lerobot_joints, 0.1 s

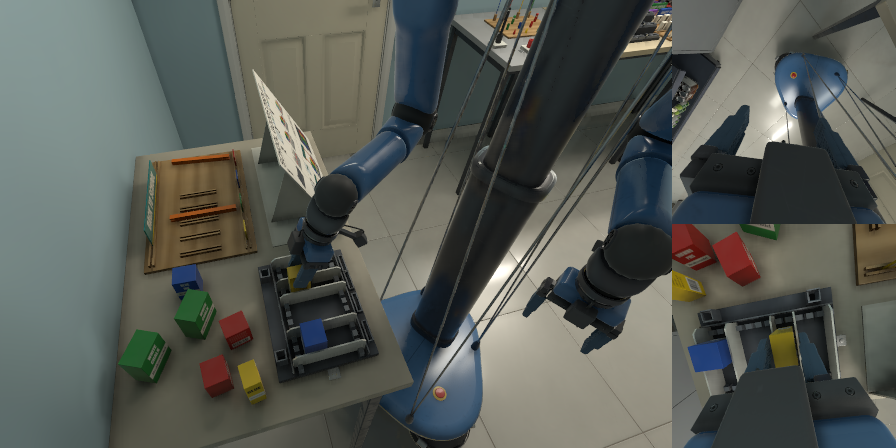R joints -7 -24 121 -13 -82 40, 353 -231 100, 30 -18 -94, -55 -84 -1, 41. L joints 6 -49 144 0 -96 -6, 150 223 153, 0 0 -100, 0 -100 0, 94. Torso joints 845. Base. Camera 645 98 762, -51 -41 -76, -65 76 3
{"right_j1.pos": -7.1, "right_j2.pos": -23.5, "right_j3.pos": 121.5, "right_j4.pos": -12.8, "right_j5.pos": -82.1, "right_j6.pos": 40.3, "right_grip.pos": 44, "left_j1.pos": 5.9, "left_j2.pos": -48.9, "left_j3.pos": 144.4, "left_j4.pos": 0.0, "left_j5.pos": -95.5, "left_j6.pos": -6.1, "left_grip.pos": 100, "t1.pos": 845.0, "forward.pos": 0.0, "left.pos": 0.0, "turn_left.pos": 0.0}

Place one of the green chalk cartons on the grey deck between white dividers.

{"right_j1.pos": -7.1, "right_j2.pos": -23.5, "right_j3.pos": 122.8, "right_j4.pos": -12.8, "right_j5.pos": -83.4, "right_j6.pos": 40.0, "right_grip.pos": 44, "left_j1.pos": 6.0, "left_j2.pos": -48.9, "left_j3.pos": 144.4, "left_j4.pos": 0.0, "left_j5.pos": -95.5, "left_j6.pos": -6.1, "left_grip.pos": 100, "t1.pos": 845.0, "forward.pos": 0.1, "left.pos": -0.1, "turn_left.pos": 0.0}
